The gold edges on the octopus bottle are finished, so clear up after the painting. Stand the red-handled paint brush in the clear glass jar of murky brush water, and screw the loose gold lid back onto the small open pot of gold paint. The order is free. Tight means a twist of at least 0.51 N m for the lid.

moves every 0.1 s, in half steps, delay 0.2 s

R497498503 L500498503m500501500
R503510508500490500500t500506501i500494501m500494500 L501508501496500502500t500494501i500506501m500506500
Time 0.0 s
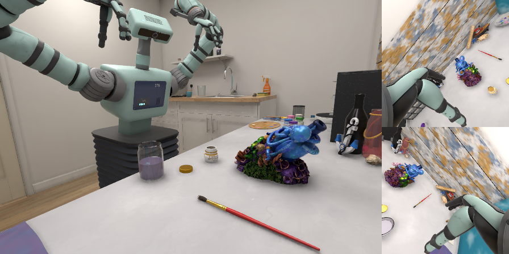C511 R457472362500600500579500439080t513490603i518589604m503590605e370456382 L515463438500600500421500561081t513510603i518411604m503410605e532431517

R514528518500474500500t500511501i500489501m500488500 L503524500490500508500t500489501i500511501m500512500
R524544524500456500500t500511501i500488501m500488500 L507544498485500513500t500493502i500505501m500504500
R533556530500444500500t500502500i500497500m500501500 L513558495480500517500t500483502i500510501m500506500
R533558532500438500500t500510501i500494501m500498500 L514568494475500518500t500497500i500503500
R531556531500436500500t500502500i500498500m500497500 L514572494474500520500t500492500i500506500m500504500
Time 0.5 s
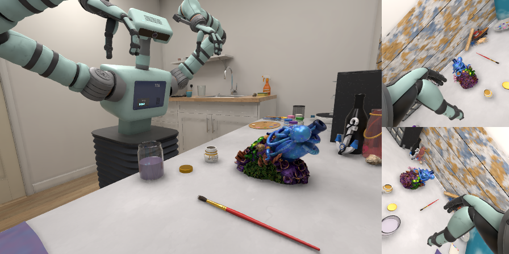C511 R461480366500600500592500460065t513500605i518577606m503578605e370460379 L516470436493599492421500561071t513502605i518419606m504419605e536435519

R531554528500436500500t500503500m500495500 L514574494474500520500t501484499i500511500m500507500
R530552527500436500500t500500499i500499499m500495500 L512574492473500521500t500504499i500498500m500501500
R527552527501436499500t500511500i500495500m500496500 L512574492473500521500t500496500i500503500m500503500
R527550527501438499500t500501500i500499500m500498500 L511574494473500521500t499512499i500493499m500497500
R527548527500438500500 L511574494473500521500t500507499
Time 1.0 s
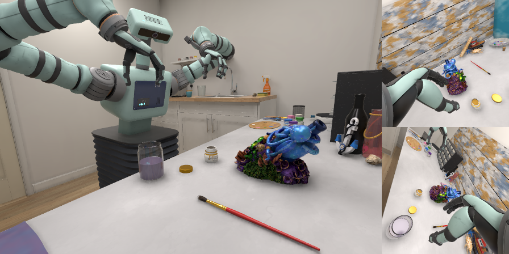C511 R470496373500600500598500519058t513504605i518574605m503575605e376469371 L519491433475591468421500561051t513490606i518428606m504425605e548452525

R527548527500436500500 L514574494473500521500
R528548526500436500500 L512576492473500521500
R528548526499436499500 L512576492471500520500
R527548527499438499500 L512576492471500520500
R528550528499438501500 L512576492473500521500
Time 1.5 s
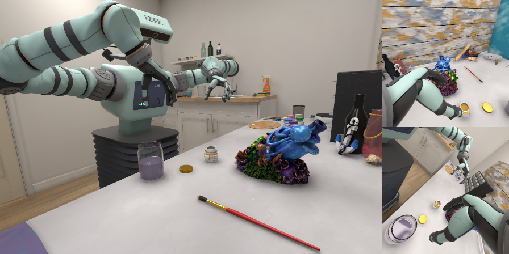C511 R478511380500600500569500572056t513505605i518574606m503574605e393487362 L522512429458574447421500561063t513498605i518423605m503422605e556474532

R528552528499436501500 L512576492473500521500
R531554528500436500500 L511576491471500520500
R533560530500438500500 L509576490474498517500
R534566531499438499500 L506576487477498517500
R528578528499448499500 L502574486482500514500
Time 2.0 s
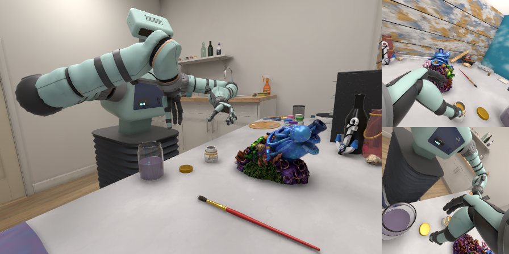C511 R486526387500600501515499599056t513505605i518574606m503574605e414501360 L525533426446549432421500562063t513498605i518423605m503422605e556503539

R521592522499464499500 L495570485488500508500e469582493
R511586512499480499500 L489556485494498503500e474560487
R502566504 L488538486
R497538500 L491520492
R499516501
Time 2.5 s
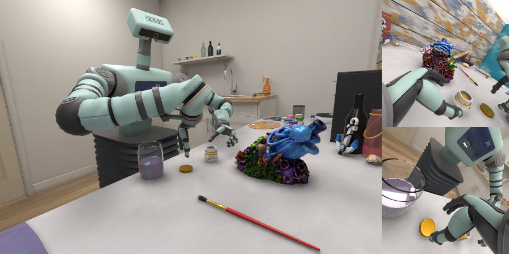C511 R493549392500600500479500598056t513505605i518574606m503574605e429514365 L524551421443536426421500562063t513498605i518423605m503422605e548528539

R499504501500500500500 L500500500
hold
L499498501
hold
hold
hold
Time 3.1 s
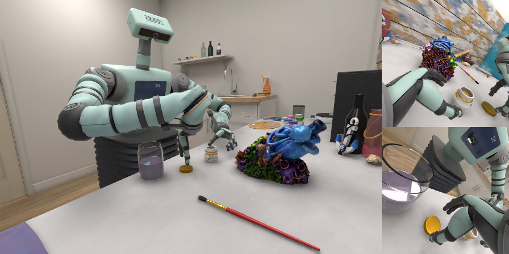C511 R493553392500600500479500598056t513505605i518574606m503574605e429518366 L523553420443536426421500561063t513498605i518423605m503422605e547531538

R499496501 L499496501
R497494503 L499494501
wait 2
L496498499
R497510500 L484508485
R499522499499500501500t500501500i500498500m500498500 L473518470t500498500i500503500m500503500
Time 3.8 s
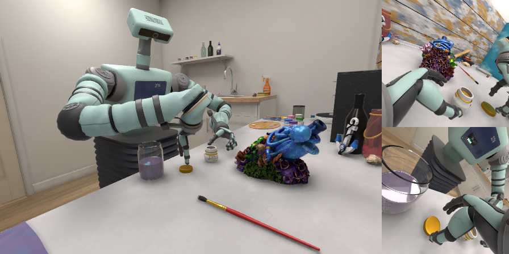C511 R492553392500600500479500598056t513505605i518574606m503574605e429518366 L523553421443536426421500561063t513498605i518423605m503422605e547531538

R499524499t500503500 L471518466499500501500t500496500m500501500
R500520500t501513499i500492499m500495499 L473514470t500485500i500510500m500505500
R499518501t500501500i500499500m500499500 L475512474t500497500i500502500m500501500
R497514503 L479510478t500502500i500499500m500502500
R499508501 L488504486e496502480
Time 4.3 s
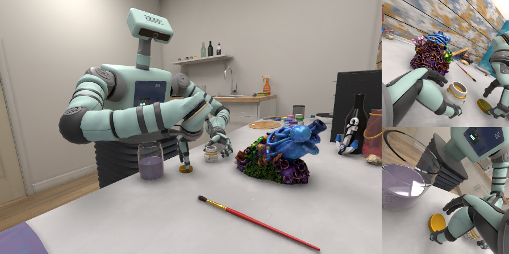C511 R493558392499600500479500598050t513509605i518571605m503572605e429520367 L518557413442535426421500561056t513494605i518427605m504424605e543538531

Le504494490
hold
Rt500501500i500498500m500497500 Lt500498500i500503500m500503500
Rt500504500i500496500m500495500 Lt500496500i500505500m500505500
Rm500495500 Li500505500m500505500
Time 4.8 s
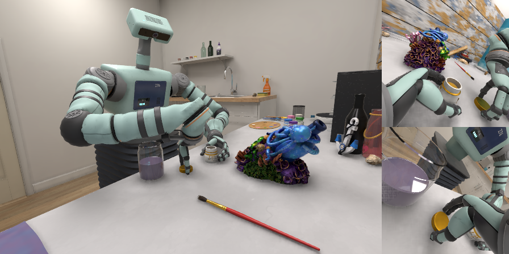C511 R492561392500600500479500598052t513507605i518571606m503572605e429522368 L515559410443535426421500561056t513495605i518426605m504426605e542539527

Ri500496500m500495500 Lt500496500i500505500m500505500
Rt500504500i500495500m500495500 Lt500496500i500505500m500505500
Rt500504500i500495500m500495500 Lt500496500i500505500m500505500
Rt500504500i500494500m500495500 Lt500501500i500505500m500501500
Rt500499500i500494500m500500499 Li500501500
